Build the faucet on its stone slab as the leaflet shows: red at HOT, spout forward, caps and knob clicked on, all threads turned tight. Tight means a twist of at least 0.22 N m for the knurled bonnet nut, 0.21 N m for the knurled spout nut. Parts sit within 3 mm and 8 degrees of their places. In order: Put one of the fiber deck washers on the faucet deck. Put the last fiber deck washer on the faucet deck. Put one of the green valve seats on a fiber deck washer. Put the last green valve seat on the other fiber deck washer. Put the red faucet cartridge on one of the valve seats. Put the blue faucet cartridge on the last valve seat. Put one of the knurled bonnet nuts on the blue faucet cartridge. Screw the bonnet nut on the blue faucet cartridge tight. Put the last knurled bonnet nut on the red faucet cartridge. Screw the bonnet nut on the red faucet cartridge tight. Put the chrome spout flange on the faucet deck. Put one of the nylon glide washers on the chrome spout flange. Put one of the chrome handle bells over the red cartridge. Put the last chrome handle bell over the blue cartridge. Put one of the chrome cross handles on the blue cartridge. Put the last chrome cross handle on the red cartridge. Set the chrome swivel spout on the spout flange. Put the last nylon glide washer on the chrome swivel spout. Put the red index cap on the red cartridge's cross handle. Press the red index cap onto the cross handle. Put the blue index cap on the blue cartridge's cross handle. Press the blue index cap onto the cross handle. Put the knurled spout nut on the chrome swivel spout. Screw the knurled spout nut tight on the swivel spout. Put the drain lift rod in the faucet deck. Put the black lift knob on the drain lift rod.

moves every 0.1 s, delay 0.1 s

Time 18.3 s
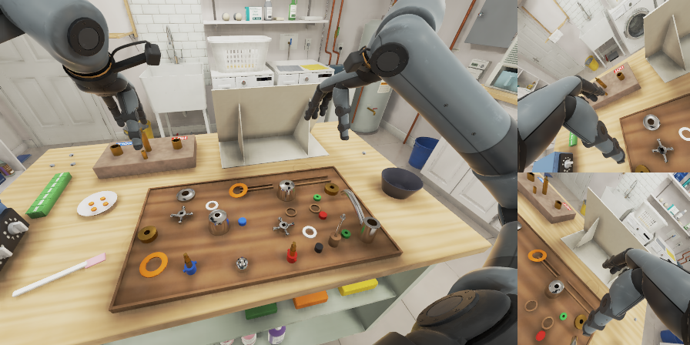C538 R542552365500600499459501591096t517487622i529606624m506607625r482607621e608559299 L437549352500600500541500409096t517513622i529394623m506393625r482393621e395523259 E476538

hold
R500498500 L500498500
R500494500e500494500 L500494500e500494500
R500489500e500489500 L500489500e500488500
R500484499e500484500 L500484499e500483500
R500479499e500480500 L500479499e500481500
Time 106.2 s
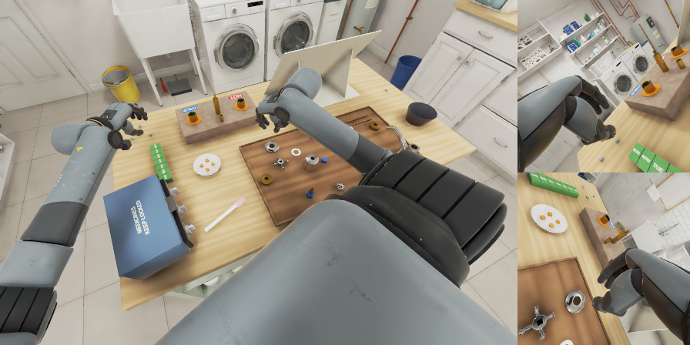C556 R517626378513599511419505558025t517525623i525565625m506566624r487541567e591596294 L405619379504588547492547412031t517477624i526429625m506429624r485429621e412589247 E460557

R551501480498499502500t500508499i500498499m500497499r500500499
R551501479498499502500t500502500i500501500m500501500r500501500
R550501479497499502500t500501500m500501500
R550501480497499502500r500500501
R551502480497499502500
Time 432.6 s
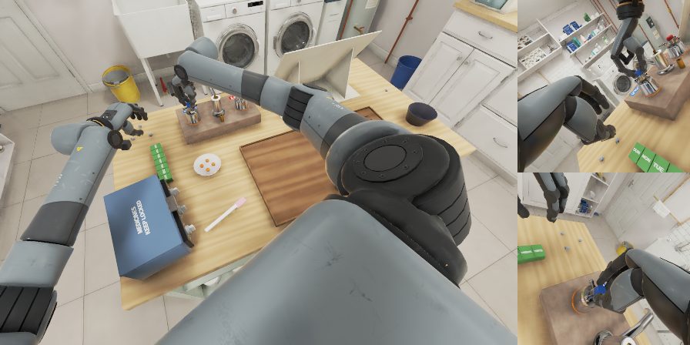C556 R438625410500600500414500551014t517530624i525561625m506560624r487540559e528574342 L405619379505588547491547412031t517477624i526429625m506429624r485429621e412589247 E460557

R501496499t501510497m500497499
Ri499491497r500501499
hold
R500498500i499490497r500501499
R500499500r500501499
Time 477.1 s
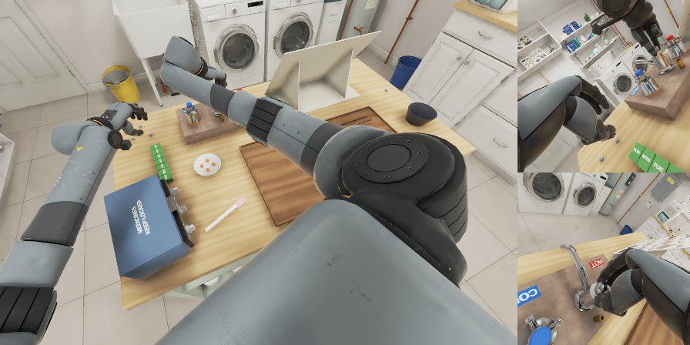C556 R461623420500600499564501577020t516528623i525565625m506564624r486542556e507576334 L405619379505588547491547412031t517477624i526429625m506429624r485429621e412589247 E460557

R501500500500481500500t500499500i500501500m500501500e528513506
R501500500500469500500t500499500i500502500m500502500
R501500499500458500500t500498500i500502500m500502500
R501499499500451501500t500496500i500505500m500506500r500500502
R500499500501448501500m500506500r500499505
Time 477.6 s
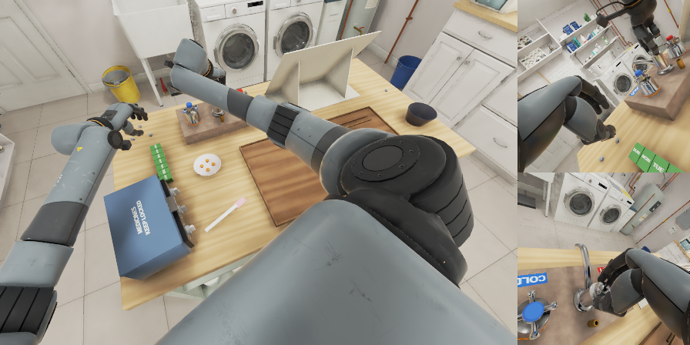C556 R460624420500600499518501598027t516525624i525568625m506567624r487541558e527584336 L405619379505588547491547412031t517477624i526429625m506429624r485429621e412589247 E460557

R500499500501448501500t500498500i500502500r500499505e539498505
R500499500500447500500t501500500m500501500r500499506
R501499500500448500500
R501499500500450501500r500500503
R500499501500454502500t500503500i500496500m500498500r500500502
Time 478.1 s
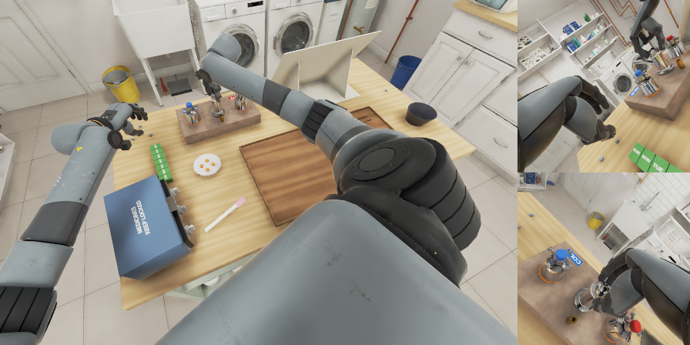C556 R461624420501600499436501577033t517522623i526571625m506572624r487540565e540581339 L405619379505588547491547412031t517477624i526429625m506429624r485429621e412589247 E460557

R499499501500465502500t500509500i499494500m500492500e488480509
R499499500500478501500t500510500m500490500
Rt500504500i499494500m500495500
R500499500499502500500t500505499i500496499m500498499
R500500500499516500500t501516495i499491497m500493496r500501498
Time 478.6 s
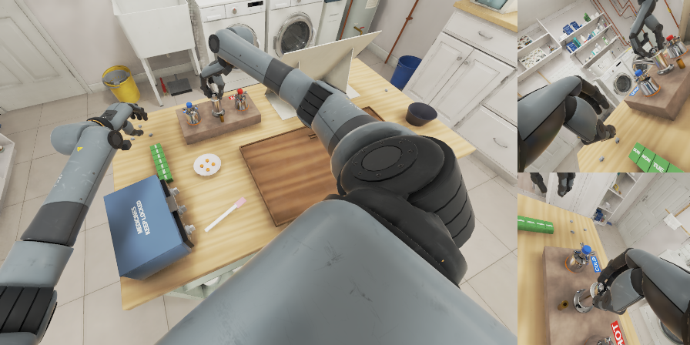C556 R461623420500600500405500532023t517527624i525566625m506566625r487540567e536574343 L405619379505588547491547412031t517477624i526429625m506429624r485429621e412589247 E460557

R500500499500530500500t502524492i499488496m500489495r500500497
R501500499500541500500t503525491e511523489
R501500500499548500500t504527490i499487496m500488495r500500497
R500500500499552500500t504529489i499485495m500486494r500500497
R500500500500553499500t504530488i499484494m500485494
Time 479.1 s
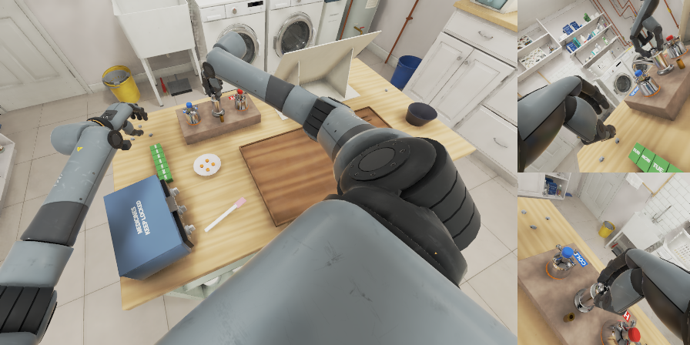C556 R460624420500600498447501585020t517529623i525565625m506565624r487540563e538583338 L405619379505588547491547412031t517477624i526429625m506429624r485429621e412589247 E460557

R501500501500553499500r500500497
R501500501499552499500
R501500500499552499500
R501501500499550499500i499485495m500486494r500501498
R501501499500538499500
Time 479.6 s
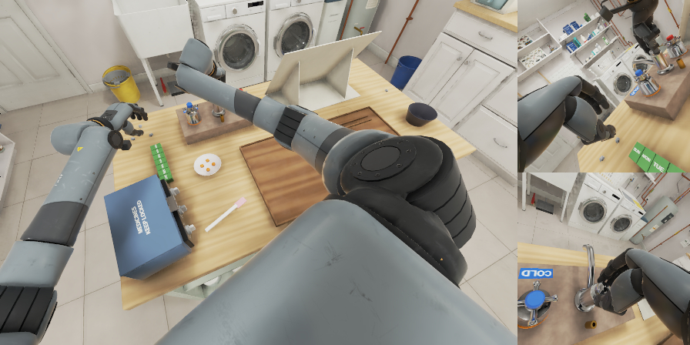C556 R460623420499600499540501591020t516529623i525565624m506565624r487540559e514581335 L405619379505588547491547412031t517477624i526429625m506429624r485429621e412589247 E460557

R501501499500523500500t504523492i499489497m500489496
Rt501508498i500496499m500496499r500499501
R502500499499498500500t500499500i500500499m500501500
R501500499500483500500t500499500i500501500
R501500500500470500500t499498500i500501500m500502500
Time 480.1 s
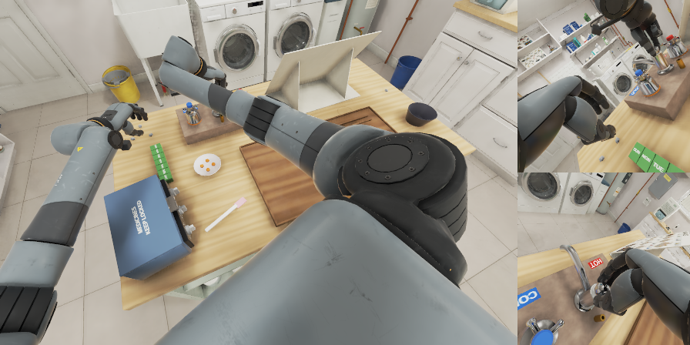C556 R460623420500600499564501577022t517527624i525566625m506566624r487540559e507577334 L405619379505588547491547412031t517477624i526429625m506429624r485429621e412589247 E460557

R501499500500459500500t499498500i500502500m500502500e550518506
R501499500501451501500t499495500i500504500m500505500r500500501
R501499499501447501500t500496499m500504500r500500504
R500499499500447501500t501498500r500500505
R499498499500447501500r500500505
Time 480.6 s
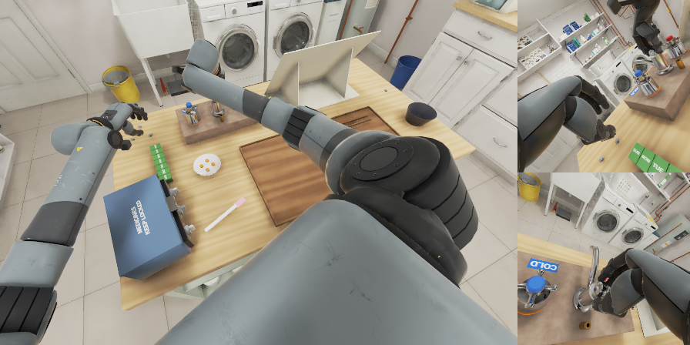C556 R461624420500600499484501599033t516521623i526570625m506571624r487540561e534585337 L405619379505588547491547412031t517477624i526429625m506429624r485429621e412589247 E460557

R498498499501446501500r500500504
R498498499501448502500t500501500
R499498500501452502500t500503500i500499500m500499500e498478511
R500497500501462502500t500507500i499493500m500493500
R500497500501474502500t500503500i500495500m500495500
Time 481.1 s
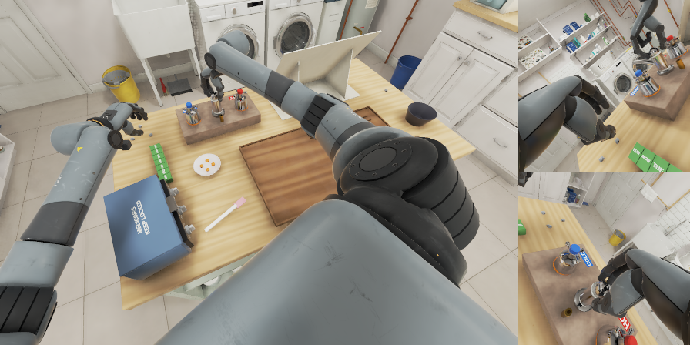C556 R461624420501600499412501547031t517523624i526570625m506571624r487540566e537576342 L405619379505588547491547412031t517477624i526429625m506429624r485429621e412589247 E460557

R499498499500488501500t501511498i500495499m500495499r500500499
R499498500500499500500t502522493i499491497m500492496r500500497
R500499500500513500500t503532487i499486495m500487494
R500499500500527500500t503531488r500500497
R499498500500539500500i499486496m500486495r500500497e512519491
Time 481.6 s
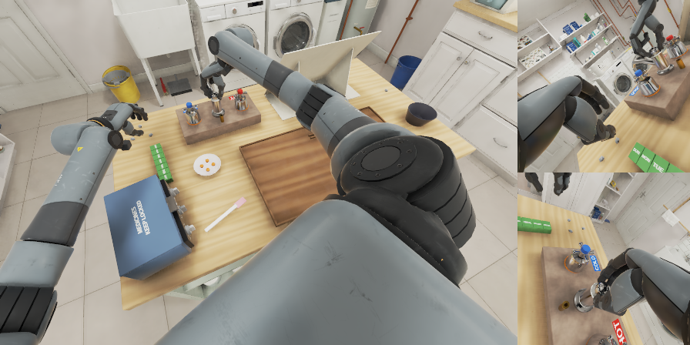C556 R461624420500600499408501540021t517529623i525565624m506566624r487540564e537576342 L405619379505588547491547412031t517477624i526429625m506429624r485429621e412589247 E460557

R500499501500547500500
R500499501500551500500r500500497
R500499501500552500500r500500497
R501499501500553500500
R501500501499553500500
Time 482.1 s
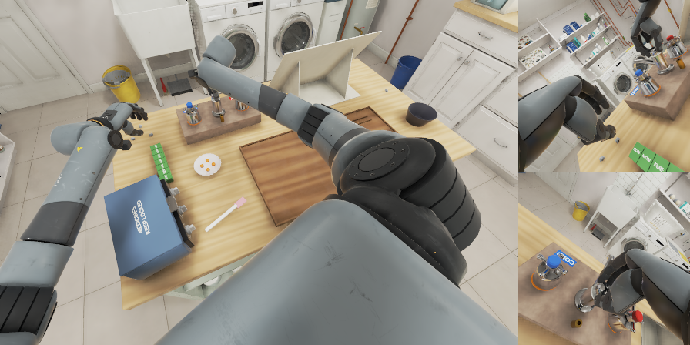C556 R460624420500600499470501595020t516529623i525564624m506566624r487540560e536585337 L405619379505588547491547412031t517477624i526429625m506429624r485429621e412589247 E460557

R501500501499552499500t505530488r500501498
R501500500499551499500
R503500500499541499500 L502500501
R503500500499526499500m500485494r500502499
R502500499500513500500 L501499499
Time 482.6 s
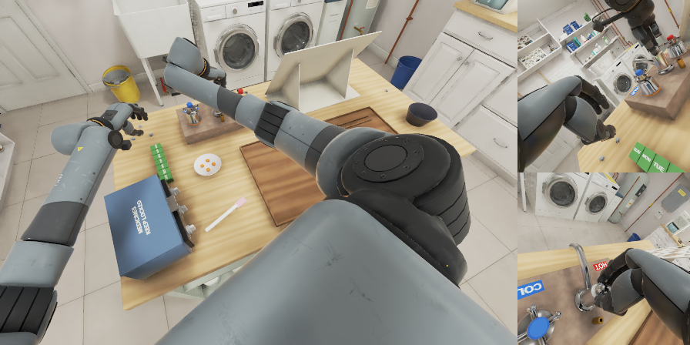C556 R461623420500600499561501579020t516529623i525564624m506566624r487541557e508577334 L406620379505588547492547412031t517477624i526429625m506429624r485429621e413589247 E460557

hold
hold
R502500499499500500500
hold
hold
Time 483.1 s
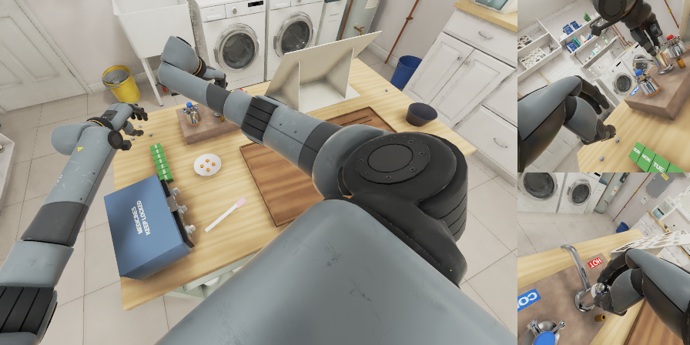C556 R460623420500600500567500574020t516529623i525564624m506566624r486543556e505575333 L405620379505588547491547412031t517477624i526429625m506429624r485429621e412589247 E460557

R502500499499497501500t505526491i499489497m500488495
R502500499499493501500t502511497i500495499m500495498
R502500499500483501500t499500500i500501500m500501500
R502500500500471501500t499499500
R502500500500458501500t499499499i500501499m500502500e551521506
